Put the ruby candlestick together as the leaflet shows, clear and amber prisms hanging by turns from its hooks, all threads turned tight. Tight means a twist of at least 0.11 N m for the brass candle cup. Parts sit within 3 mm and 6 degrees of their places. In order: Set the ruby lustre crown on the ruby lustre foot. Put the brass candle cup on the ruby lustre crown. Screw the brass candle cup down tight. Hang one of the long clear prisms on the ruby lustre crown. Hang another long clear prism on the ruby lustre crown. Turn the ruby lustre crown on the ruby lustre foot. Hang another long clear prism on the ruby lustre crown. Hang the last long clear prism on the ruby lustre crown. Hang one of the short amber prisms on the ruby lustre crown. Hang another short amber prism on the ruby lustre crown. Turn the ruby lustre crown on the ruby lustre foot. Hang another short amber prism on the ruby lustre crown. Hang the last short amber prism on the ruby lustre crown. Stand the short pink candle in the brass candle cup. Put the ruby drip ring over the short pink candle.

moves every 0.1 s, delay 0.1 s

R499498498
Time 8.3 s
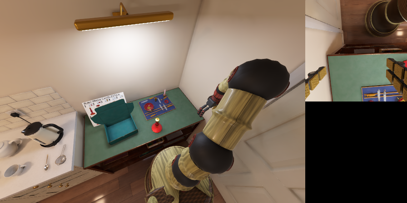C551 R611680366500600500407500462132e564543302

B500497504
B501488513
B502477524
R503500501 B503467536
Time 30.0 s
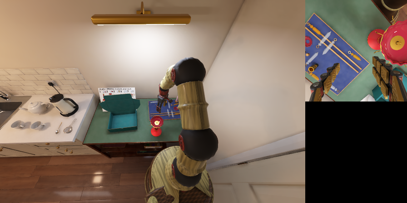C551 R521700394499600499435499424079e530554325

R515520541501496499482
R514523541501496500500
R513524540502497500500
R513526538502497500500
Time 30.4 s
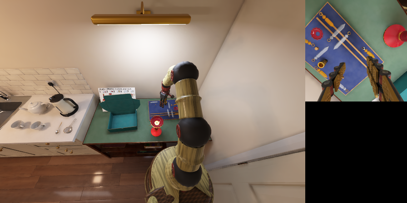C551 R529710414499600498440498420052e533566339

R513527537502496499500
R512528538502496499500
R511529537501497500500
R511529537501497500500
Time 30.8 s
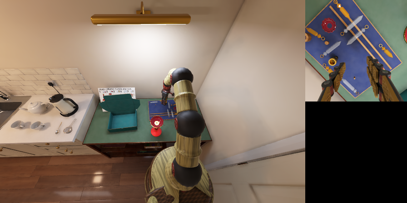C551 R534723431500600499444499417052e535581352

R511528537502497500500
R510525533502497500500
R508520527502497500500
R505513519
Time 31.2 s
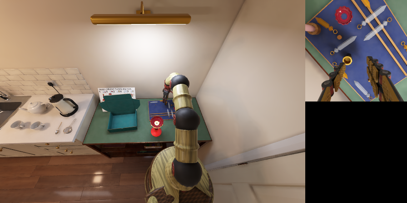C551 R539735446499600498448498415052e538600362

R503508511502499499500
R501503504
hold
hold
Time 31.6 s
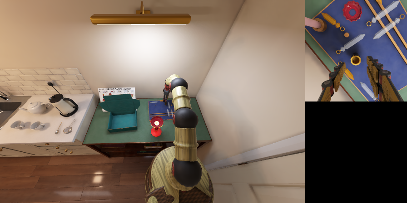C551 R541739451500600500449500414052e539608366

hold
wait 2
R499498499
R498498499
hold
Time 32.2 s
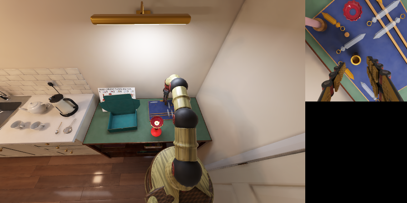C551 R541739451500600500449500414052e539608366

hold
hold
R501502497
R503507497
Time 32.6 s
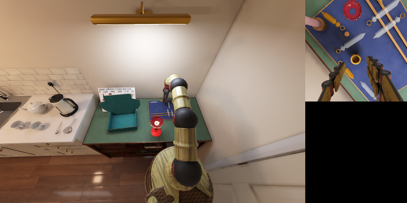C551 R540739452500600500449500414052e539608366

R504513497
R503516497
R501516497
R500513498
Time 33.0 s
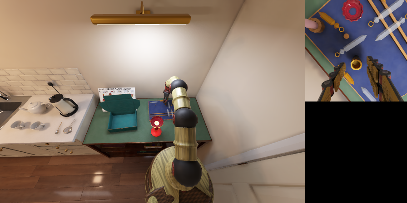C551 R542745451500600500449500414052e539611367

R500509498
R500506498
hold
hold
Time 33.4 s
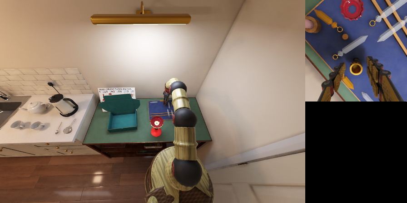C551 R542750451500600500449500414052e540615368

R499498499500500500460
R499498499500500500460
R499498499500500500460
hold
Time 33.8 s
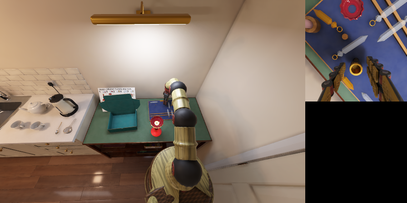C551 R542750451500600500449500414052e540616368

hold
R500498498500500500460
R500498498500500500460
R500498498501500500463
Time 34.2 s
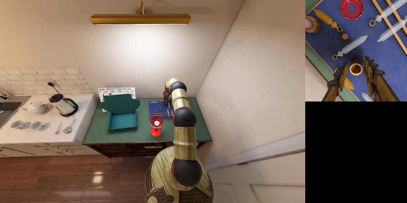C551 R542750451500600500449500414037e540616368

hold
R499498499500500500500
hold
hold
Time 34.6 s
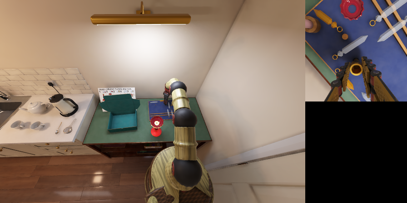C551 R542750451500600500449500414027e540616368

hold
hold
R500494498
R499489497
R498482494500498500500
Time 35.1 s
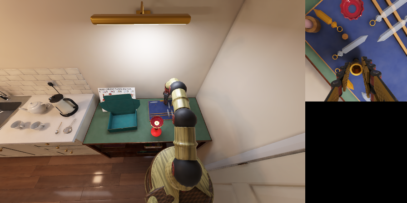C551 R542750451500600500449500414027e540615368

R496476489500496500500
R493470479499493500500
R490465472500489500500
R488464464500485500500
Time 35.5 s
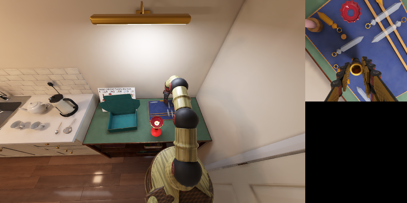C551 R540741446500600501455500411027e539605364

R486464460499483500500
R486464459498482500500
R486463460498481500500
R485462459499481500500
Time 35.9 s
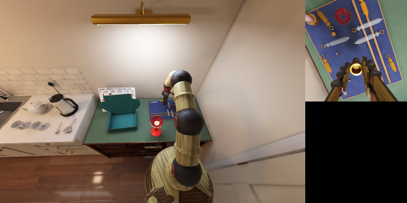C551 R536728433500600501474501403027e536585354

R485462459499481500500
R485462459499480500500
R485462459499478500500
R485463459498477500500
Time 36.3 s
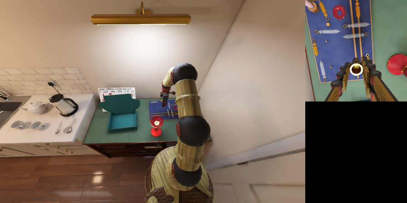C551 R529711414500600501506501400027e533567340

R485464458498476500500
R485465458499475500500
R484468456499473500500
R483472454499470500500
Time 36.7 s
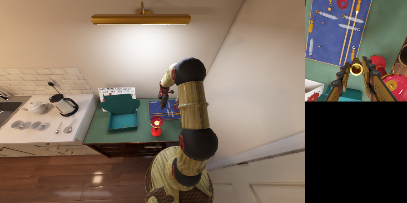C551 R522696396500600501541501409027e530552323

R483478452498467501500
R483487451498464501500
R483497453499464500500
R486506460499468500500
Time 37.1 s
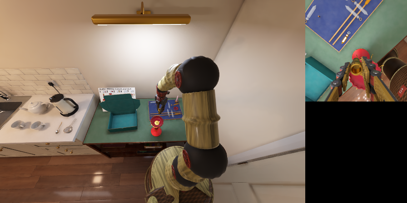C551 R515688377500600501579501438027e529543306

R490512469499474500500
R494516480499483501500
R497516488499491501500
R500511495500496501500
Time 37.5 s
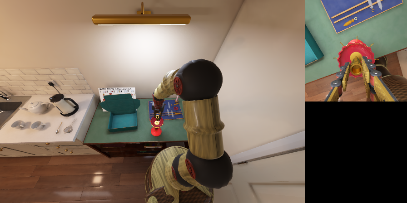C551 R510693364500600500596500473027e527542301

R502506498
R502501499
hold
R501498499
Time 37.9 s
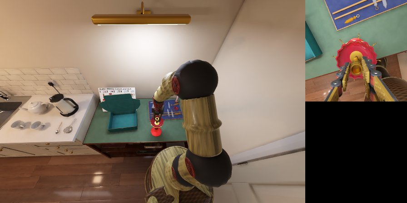C551 R509697362500600500597500476027e526543303

hold
hold
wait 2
R502498500
hold
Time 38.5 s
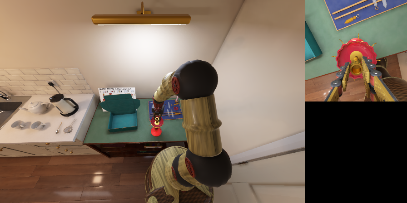C551 R509697362500600500597500476027e526543303

hold
hold
R502500499
R502501499
R501503500
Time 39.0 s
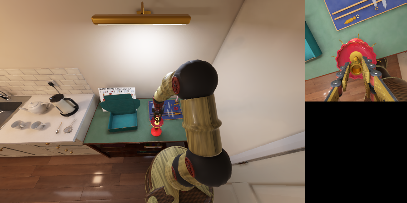C551 R510697363500600500597500476027e526544303

R501504501
R501504500
R501503499
R501503499
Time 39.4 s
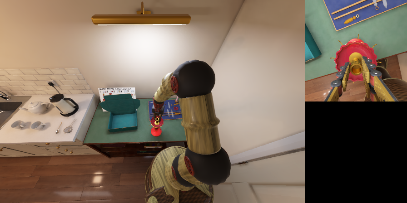C551 R510699363500600500597500476027e526545305

R501503499
R502504499
R502503499
R502502499
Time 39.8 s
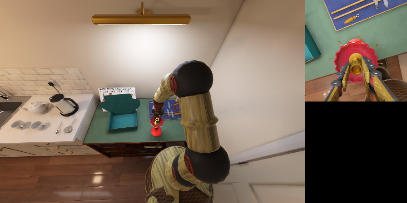C551 R510701363499600500597501476027e526546306

R502501499
R502501499
hold
hold
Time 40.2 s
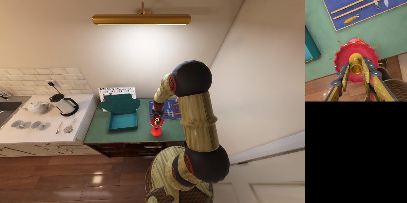C551 R510702363500600500597500476027e526546307

R503501499500511500500
R502501499500525500500
R502502499500540500500
R502502499500551500500
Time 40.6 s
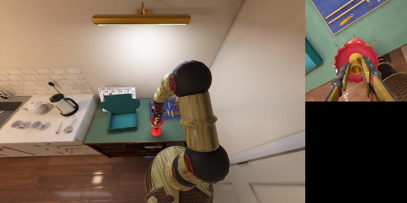C551 R510702363500600500588500453027e525546307

R502502499500556500500
R502502499500557500500
R501502500500558500500
R501502500500558500500
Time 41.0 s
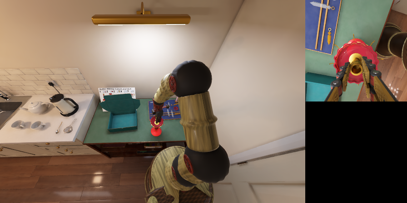C551 R510702363500600500525500403027e525546308

R501502500500558500500
R501502501500557500500
R501502501500557500500
R501502501500558500500
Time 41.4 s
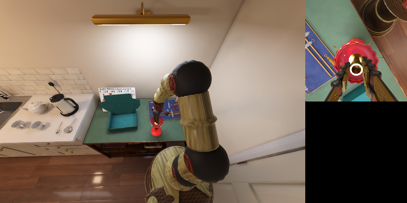C551 R509702363500600500443500418027e525546308

R501502501500558500500
R501502501500557500500
R501502500500557500500
R501502500500558500500
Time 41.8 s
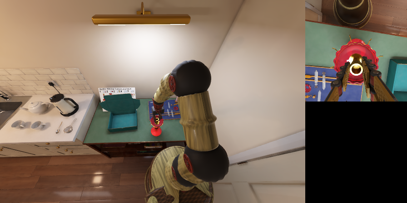C551 R509702364500600500401500488027e525546308

R502502500501558500500
R502502500501558500500
R502502500500557500500
R502502501500557500500
